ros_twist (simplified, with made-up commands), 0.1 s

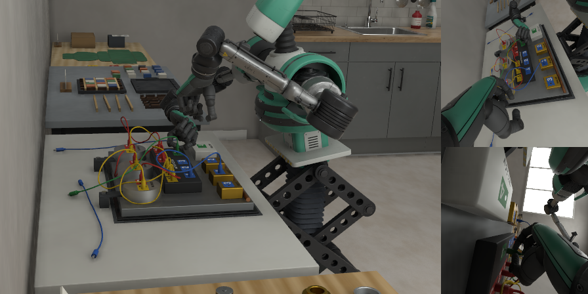R 396 -5 81, 51 67 -54, -74 66 12, 0, tips 14 35 106, 19 56 109, 7 45 64, -10 43 57, -22 42 52. L 400 370 262, -14 17 -98, -32 93 20, 11, tips 17 -28 106, 17 -66 108, 6 -43 74, -10 -41 66, -21 -39 60. Base. Camera 763 1915 680, -24 -93 -29, -97 24 4

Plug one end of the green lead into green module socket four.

right_twist: {linear: {x: -0.003, y: -0.005, z: -0.029}, angular: {x: 0.04, y: 0.21, z: 0.03}}
right_gripper: {position: 0.000}
right_thumb: {thumb_x: 0.000, thumb_y: 0.000, thumb_z: 0.000}
right_index: {index_x: 0.003, index_y: -0.009, index_z: -0.012}
right_middle: {middle_x: 0.000, middle_y: 0.000, middle_z: 0.000}
right_ring: {ring_x: 0.000, ring_y: 0.000, ring_z: 0.000}
right_little: {little_x: 0.000, little_y: 0.000, little_z: 0.000}
left_twist: {linear: {x: 0.000, y: 0.000, z: 0.000}, angular: {x: 0.00, y: 0.00, z: 0.00}}
left_gripper: {position: 0.011}
left_thumb: {thumb_x: 0.000, thumb_y: 0.000, thumb_z: 0.000}
left_index: {index_x: 0.000, index_y: 0.000, index_z: 0.000}
left_middle: {middle_x: 0.000, middle_y: 0.000, middle_z: 0.000}
left_ring: {ring_x: 0.000, ring_y: 0.000, ring_z: 0.000}
left_little: {little_x: 0.000, little_y: 0.000, little_z: 0.000}
cmd_vel: {linear: {x: 0.000, y: 0.000}, angular: {z: 0.00}}
